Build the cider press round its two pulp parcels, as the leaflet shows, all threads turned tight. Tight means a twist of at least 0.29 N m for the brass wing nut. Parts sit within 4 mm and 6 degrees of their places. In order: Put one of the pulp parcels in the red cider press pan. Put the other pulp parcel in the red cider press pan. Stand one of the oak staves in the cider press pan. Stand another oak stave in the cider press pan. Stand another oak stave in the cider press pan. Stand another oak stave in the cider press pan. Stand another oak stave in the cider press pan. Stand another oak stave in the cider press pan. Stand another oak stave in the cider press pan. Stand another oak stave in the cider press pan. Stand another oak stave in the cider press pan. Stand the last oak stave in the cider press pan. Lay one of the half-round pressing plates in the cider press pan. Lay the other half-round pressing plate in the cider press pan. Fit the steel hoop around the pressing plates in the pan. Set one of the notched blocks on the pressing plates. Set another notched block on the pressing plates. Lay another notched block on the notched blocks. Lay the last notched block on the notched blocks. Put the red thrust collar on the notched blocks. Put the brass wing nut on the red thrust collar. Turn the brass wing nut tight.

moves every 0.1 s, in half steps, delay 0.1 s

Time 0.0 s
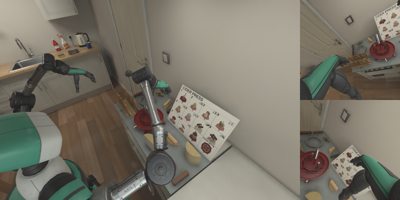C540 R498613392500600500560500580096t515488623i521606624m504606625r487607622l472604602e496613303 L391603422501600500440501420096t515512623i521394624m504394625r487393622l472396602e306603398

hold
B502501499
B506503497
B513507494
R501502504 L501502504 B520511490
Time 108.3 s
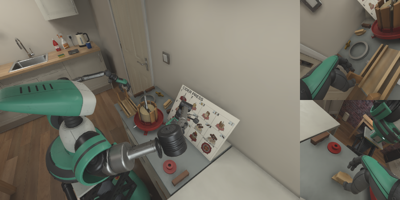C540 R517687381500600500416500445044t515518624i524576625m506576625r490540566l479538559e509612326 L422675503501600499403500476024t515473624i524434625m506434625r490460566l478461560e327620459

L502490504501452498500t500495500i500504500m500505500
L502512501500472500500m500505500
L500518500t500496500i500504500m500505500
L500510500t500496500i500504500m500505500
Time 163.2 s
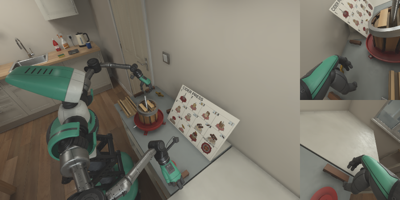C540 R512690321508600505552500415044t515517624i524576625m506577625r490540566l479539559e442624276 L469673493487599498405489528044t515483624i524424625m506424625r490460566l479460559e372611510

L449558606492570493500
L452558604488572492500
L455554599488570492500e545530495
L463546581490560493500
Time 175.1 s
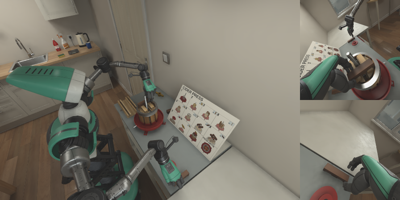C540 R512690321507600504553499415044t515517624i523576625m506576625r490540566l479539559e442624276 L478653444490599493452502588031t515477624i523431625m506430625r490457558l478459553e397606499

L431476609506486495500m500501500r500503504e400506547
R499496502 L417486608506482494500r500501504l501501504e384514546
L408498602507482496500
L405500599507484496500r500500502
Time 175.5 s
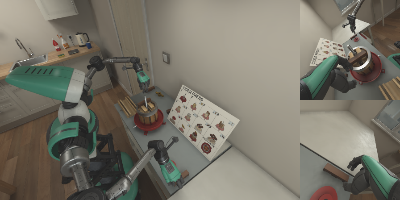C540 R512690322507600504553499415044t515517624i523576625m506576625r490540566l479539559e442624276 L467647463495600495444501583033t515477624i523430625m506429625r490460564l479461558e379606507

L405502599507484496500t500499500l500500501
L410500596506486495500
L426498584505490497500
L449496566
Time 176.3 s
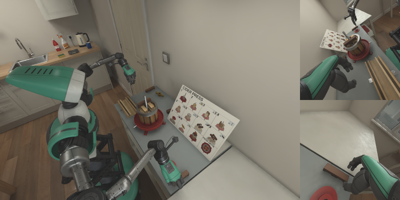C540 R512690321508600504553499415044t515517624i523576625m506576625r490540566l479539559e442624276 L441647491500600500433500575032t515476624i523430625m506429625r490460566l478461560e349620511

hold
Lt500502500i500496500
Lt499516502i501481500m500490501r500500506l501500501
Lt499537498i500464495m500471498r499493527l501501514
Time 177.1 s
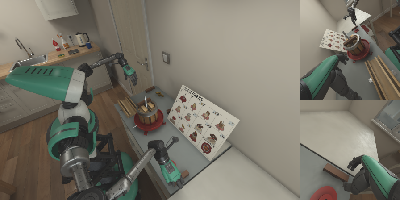C540 R512690321508600504553499415044t515517624i523576625m506576625r490540566l479539559e442624276 L442647491500600501433499575096t515525616i522381614m505386618r483423615l476443600e349619511

Li500494496m500495496r504485494l499472483
Lr503491495l500491491
L512506493499494502500t501494506i500506505m500506505r502501503l502505505
L536518484498484501500t500488510i500512510m500511510r500509508
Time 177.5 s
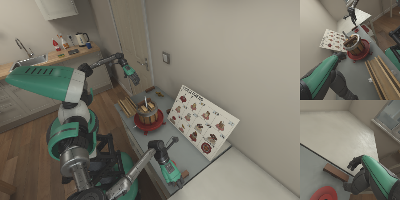C540 R512690321508600504553499415044t515517624i523576625m506576625r490540566l479539559e442624276 L442647491500600501433499575096t515536606i521371607m504370608r487374608l470380589e349619511

L564534474495476503500i500512510m500511510e537480501
L588546464495468503500t500490506i500508506m500510507r500505504l501505504e556472500
L600552459494464505500i500506504m500506504r500504503l500504503e574470497
L603556456494462505500t500497502i500502501m500501500e581474493
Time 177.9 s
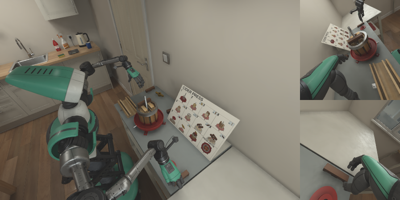C540 R512690321508600504553499415044t515517624i523576625m506576625r490540566l479539559e442623276 L450651487498600498425500566096t515525616i521382617m504381618r487382615l472384594e356616512

L603556456493458502500t500503498i500505502m500502500l500501501e581476489
L603554456492452500500t500506496i500501500m500501500e582476483
L603552458490450499500t500501499
L603554458490452499500t500495503i500500501m500499500
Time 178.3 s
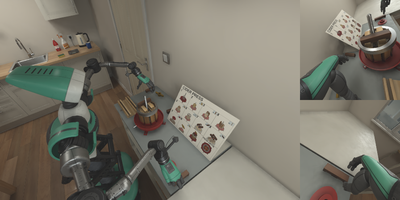C540 R512690321508600504553499415044t515517624i523576625m506576625r490540566l479539559e442623276 L473663478495600491408499540096t515524616i521387620m504385620r487385617l472388597e373611510

L603554456490452499500t500488505i500505502m500502500
L603554456490448499500t500499501i500500501m500500501
L603554456490450499500t500497501i500502501m500502501
L601554456490456497500t500492502i500504501m500503501
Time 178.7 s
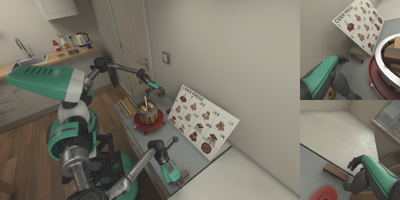C540 R512690321508600504553499415044t515517624i523576625m506576625r490540566l479539559e442623276 L493674469498598483400499507096t515517620i521389621m504386620r487385617l472388597e392608503

L601552456493462496500t500502500i500499499m500499500
L599552455493462496500t500504499m500499500
L589546460493466496500i500495498m500498500
L571536467495472496500
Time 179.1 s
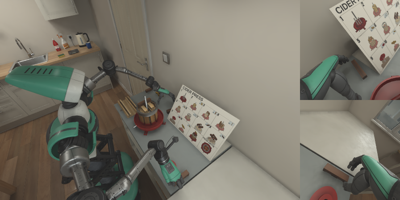C540 R512690321508600504553499415044t515517624i523576625m506576625r490540566l479539559e442623276 L513685461504597477402499480096t515518620i521388620m504386621r487385617l472388597e411611489

L546520479497480495500
L522508490
hold
hold
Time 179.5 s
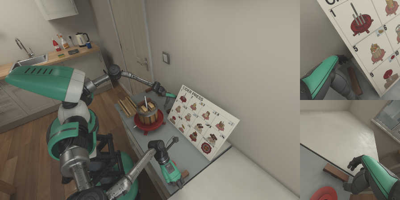C540 R512690321507600504553499415044t515517624i523576625m506576625r490540566l479539559e442623276 L524690456509596475406500466096t515520619i521386620m504386621r487385617l472388597e420616480

hold
hold
L500522506499500502500
L499542510499502502500t500496502i500503502m500503502r500503502l500502502
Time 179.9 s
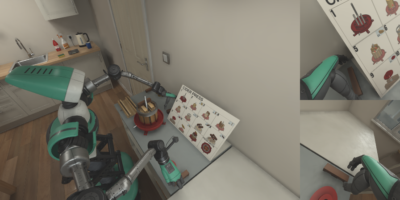C540 R512690321507600504553499415044t515517624i523576625m506576625r490540566l479539559e442623276 L524690456509596475406500466096t515520619i521386620m504386621r487385617l472388597e420616480

L498552508t500491505i500508505m500509505r500509504l500507505
L499542504t500488505i500512505m500513504r500513504l500510506e503534503
L500528500t500489504i500512504m500512502r500512503e499528504
Lt500496501i500503501m500501500r500505501l500504502e499514502
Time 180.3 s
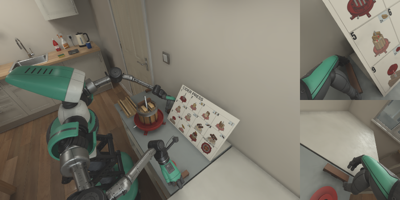C540 R512690321507600504553499415044t515517624i523576625m506576625r490540566l479539559e442623276 L524699458508596475406499467096t515513623i521395624m504395625r488396621l472398603e420621480

L498504499t500489503i500504502m500499500
Lt500481504i500507503m500501501
Li500509503m500504501
Lt500480504i499514504m500509501r500503500l499498499
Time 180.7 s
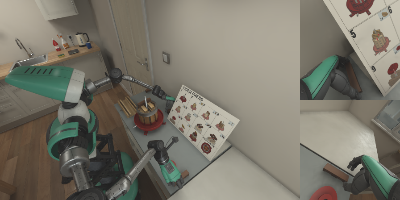C540 R512690321508600504553499415044t515517624i523576625m506576625r490540566l479539559e442623276 L524700458508596475406500467096t515510623i521393624m504394625r488398622l473403606e420623481

Li499515504r500504500l499500500
hold
Li499513503m500507500
L493504510500488500500
L483500528500468500500e487492517
L471498546500450500500
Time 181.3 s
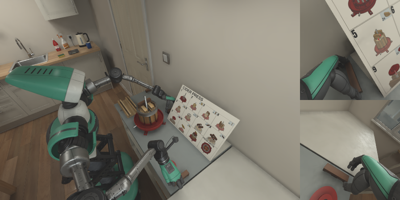C540 R512690321507600504553499415044t515517624i523576625m506576625r490540566l479539559e442623276 L523700459510596475408500462096t516511623i521395624m504396625r488402622l472405607e420623481

L467496553500440500500
L465496552501438498500
L466498550500438500500e490500514
L466500548500442500500e495508511
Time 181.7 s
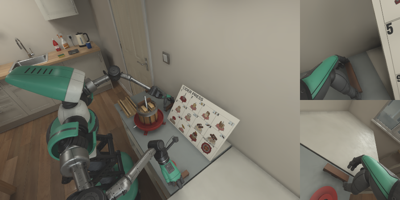C540 R512690321508600504553499415044t515517624i523576625m506576625r490540566l479539559e442623276 L517699469519596481430499429096t515511623i521395624m504396625r488402622l472405607e417620485

L470502543500446500500
L480498532502460501500
L489500515t499480504
hold
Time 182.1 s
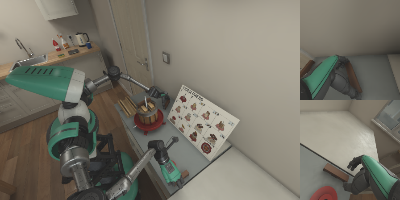C540 R512690321508600504553499415044t515517624i523576625m506576625r490540566l479539559e442624276 L512699476524596487455499411096t515511623i521395624m504396625r488402622l472405607e416621486

L498500499500500500500
hold
L500500500
Lt499485504i500509503m500505501
Lt500495501i500503501m500502500l500499500
L500502500t500501500i500500499m500499500r500499500
Lt500501499i500497498m500499500r500498500
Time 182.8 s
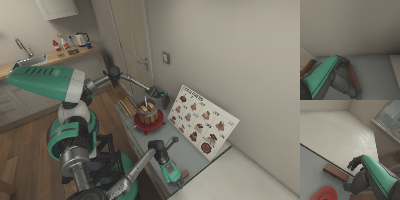C540 R512690321508600504553499415044t515517624i523576625m506576625r490540566l479539559e442624276 L512699477523596488457499410096t515512623i521394624m504395625r488402622l472404607e416621486

Lt500501499i500498498m500497500r500497500l500498499
Lt500502499i500496498m500497500r500497500
L500498500t500498501i500501500m500501500r500502500l500501500
L499478498499504502500m500501500r500494500l500493496
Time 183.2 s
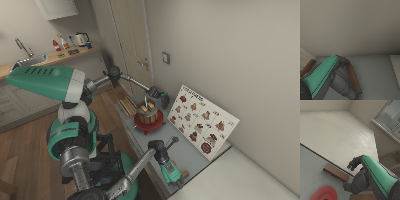C540 R512690321508600504553499415044t515517624i523576625m506576625r490540566l479539559e442624276 L512700477524596488457500410096t515515622i521394624m504393625r487399622l472402606e416621486

L499458498501512502500t500496501i500503501r500498500l500496498
L501460498503532505500t501492502i500503501m500501500r500500499l500498499
L499480496506552508500t500499500i500495498m500499500r500497500l500497499e479484521
L500490494508564509500i500494498e477490522
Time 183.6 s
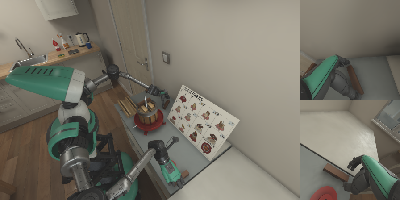C540 R512690321508600504553499415044t515517624i523576625m506576625r490540566l479539559e442623276 L512694476521597487448499414096t515511623i521400626m504394625r487398622l472398604e414618488

L499492491508568507500l500498499e479492521
L498492491509570505500l500499499e482498519
L498496491511570505500e483502516
L498494491511568505500l500499500e488510513
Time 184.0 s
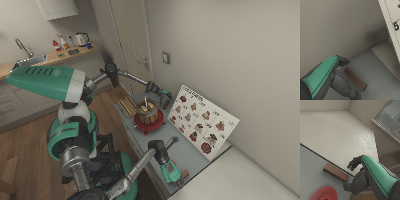C540 R512690321507600504553499415044t515517624i523576625m506576625r490540566l479539559e442624276 L511693474509599486416500446096t515512623i521396625m504393625r487393622l472397603e410616492

L498496491511568503500e493516510
L497496491511570503500e495522509
L497496489510570503500e498528506
L495494488510568501500e501534504
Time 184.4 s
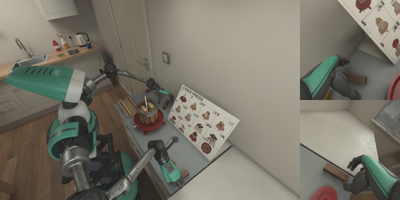C540 R512690321508600504553499415044t515517624i523576625m506576625r490540566l479539559e442623276 L511692473501600491400500490096t515512623i521396625m504393625r487393622l472396602e408619494

L495496488511566499500e502532501
L497496491509556497500
L497498491505542497500
L497498495502522499500
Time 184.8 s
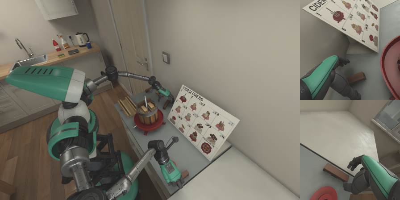C540 R512690321508600504553499415044t515517624i523576625m506576625r490540566l479539559e442624276 L510691471499600498406500534096t515512623i521396625m504393625r487393622l472396602e408625494

hold
hold
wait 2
Li501498499r500512501l500503502
Li502498499m501500500r500541494l502524507
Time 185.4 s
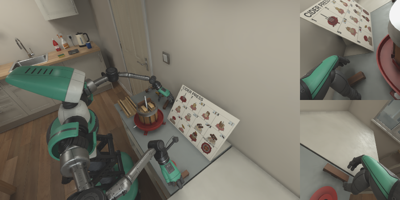C540 R512690321508600504553499415044t515517624i523576625m506576625r490540566l479539559e442624276 L510690470500600499409500542096t515512623i521396625m504393625r487393622l472396602e409627494

Li503498499m502500500r502563468l506556494
Li502497499r503553450l507562466
Lr502526455l504539454
Lr501505476l501511463
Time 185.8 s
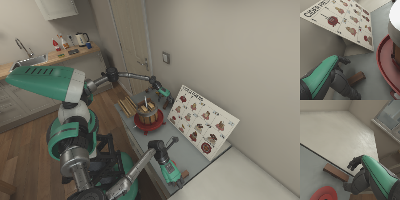C540 R512690321508600504553499415044t515517624i523576625m506576625r490540566l479539559e442624276 L510690470500600499409500542096t515512623i523398625m506393625r489456594l477451597e409627494

Ll500499487
Lr500499495l501500495
Lt500498501i501500500m500501500r500499496l501499497
L499514502500502500500t500488501i500505500m500507500
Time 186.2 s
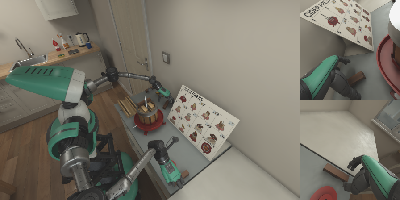C540 R512690321507600504553499415044t515517624i523576625m506576625r490540566l479539559e442624276 L510690470500600499409500542096t515512623i523397625m506393625r490460569l478462562e409627494

L499534504500506500500t500482501i500511500m500513500
L499548504t500485501m500513501
L499546502t500487500m500513500
L500532500t500488500i500506499m500512500
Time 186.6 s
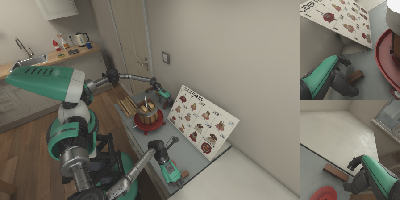C540 R512690321508600504553499415044t515517624i523576625m506576625r490540566l479539559e442624276 L510696471500600499411500545075t515496624i523408626m506405625r490460566l479461559e409630493

L498516499t500489500i500511500m500512500
L500504500t500489500i500512500m500512500
Lt500491500i500512500m500512500
L500500500t500491500i500512500m500512500
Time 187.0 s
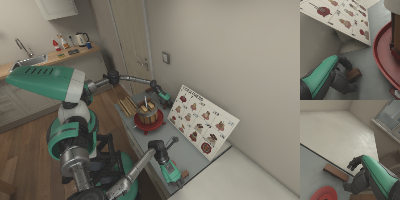C540 R512690321508600504553499415044t515517624i523576625m506576625r490540566l479539559e442624276 L510700471500600500411500545050t515483624i523418625m506419625r490460566l479461559e410633493

Lt500492500i500512500m501512500
Lt500491500i500512500m501512500
Lt500491500i500511500m500505500
Lt501497500i500505500m500505500
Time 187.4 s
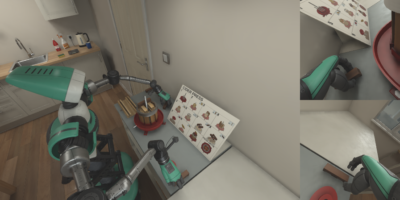C540 R512690321507600504553499415044t515517624i523576625m506576625r490540566l479539559e442624276 L510700471500600500411500545025t514473624i523432626m507434625r490460566l479461559e410633493

Lt501500499i500501499m500502499
Lt502490497i499504498m500507497r500500498l500500499
Lt502479493i499509497m499510495r500500497l500500497
L498498499t502473491i499511497m499512495
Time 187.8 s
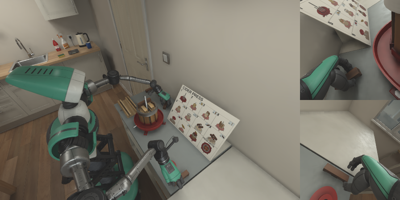C540 R512690321507600504553499415044t515517624i523576625m506576625r490540566l479539559e442624276 L510700471500600500411500545021t515472624i523436625m507437625r490460566l479461559e410633493

Lt502475491r500500497
Li498512496m499512495r500500497l501499498
Ll501499498
Lr500500497l501499498
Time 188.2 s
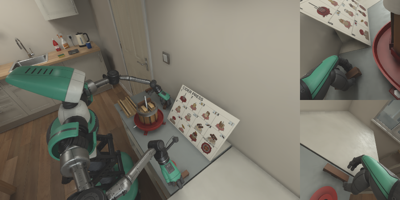C540 R512690321508600504553499415044t515517624i523576625m506576625r490540566l479539559e442624276 L510700471500600500411500545018t515470624i524436625m506437625r490460562l479460556e409633493

Ll500500498
Lr500499497l500500498
L501482498
L499454496t501476491r500499498l500499498e499472504
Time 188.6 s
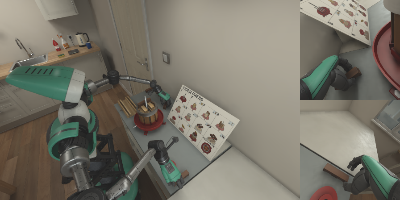C540 R512690321507600504553499415044t515517624i523576625m506576625r490540566l479539559e442624276 L510700471500600500411500545018t515470624i523436625m506437625r490460559l479460553e409633493

L499424483e496454505
L499408462502502499500r500499498
L498402445
L494398436504502499500
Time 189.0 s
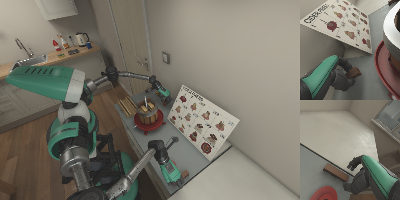C540 R512690321508600504553499415044t515517624i523576625m506576625r490540566l479539559e442623276 L510686466501600500411501545018t514470624i523436625m506437625r490458557l478459552e409625494

L490396430r499499499e501440490
L485398426502502499500e500436487
L478404422502504499500
L471412418502506499500
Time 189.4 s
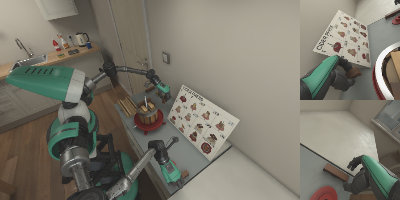C540 R512690321507600504553499415044t515517624i523576625m506576625r490540566l479539559e442624276 L508666452501600502411500546018t514470624i523436625m506437625r490458556l478458551e409614492

L460422411502514499500
L449436407502526499500
L437456406503534497500e493474496
L425474408503534497500e490476499
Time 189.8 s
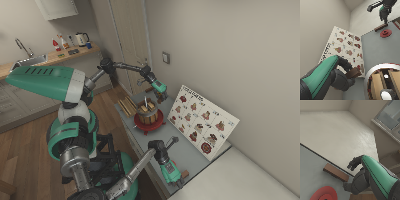C540 R512690321507600504553499415044t515517624i523576625m506576625r490540566l479539559e442624276 L500651434503600504418500557018t514470624i523436625m506437625r490458556l478458551e408605490

L415488414503536497500e488486505
L405498421502542499500e486500512
L407502455505542497500e476508524
L416506502506536495500e457510539
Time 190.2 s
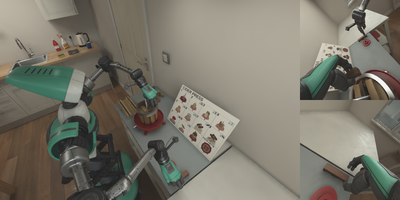C540 R512690321507600504553499415044t515517624i523576625m506576625r490540566l479539559e442623276 L482649417507600506436500577018t514470624i523436625m506437625r490458556l478458551e405602491

L440514532504522495500e454514540
L469524534501512496500
L491526522
hold
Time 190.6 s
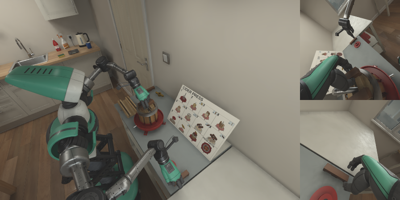C540 R512690322508600504553499415044t515517624i523576625m506576625r490540566l479539559e442623276 L472652422512599507447500585018t514470624i523436625m506437625r490458556l478458551e398605498

hold
hold
hold
hold
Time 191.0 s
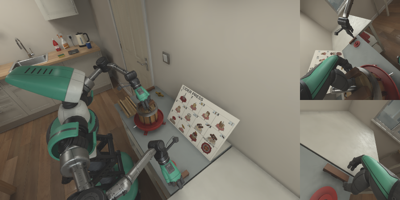C540 R512690321507600504553499415044t515517624i523576625m506576625r490540566l479539559e442623276 L472653422512599507447500585018t514470624i523436625m506437625r490458556l478458551e397606499

hold
L500500500
L498504499500502500500
L498508501498504499500
L497512503498506499500
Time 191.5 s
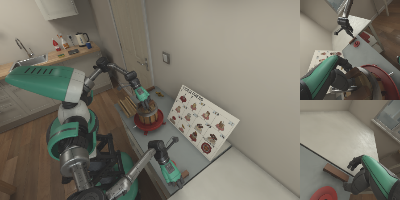C540 R512690321507600504553499415044t515517624i523576625m506576625r490540566l479539559e442623276 L472654422512599507448500585018t514470624i523436625m506437625r490458556l478458551e397606499

L501510504
L505506506
L507502504
L503502503498500501500t501477492r500499500
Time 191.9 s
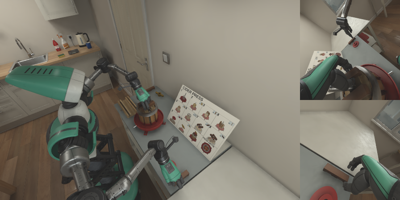C540 R512690321508600504553499415044t515517624i523576625m506576625r490540566l479539559e442623276 L473656423512599506450501587018t514470624i523436625m506437625r490458556l478458551e397608499

L500504500496500505500
L498504499493500508500
L499502498493500510500
L502500501496500507500
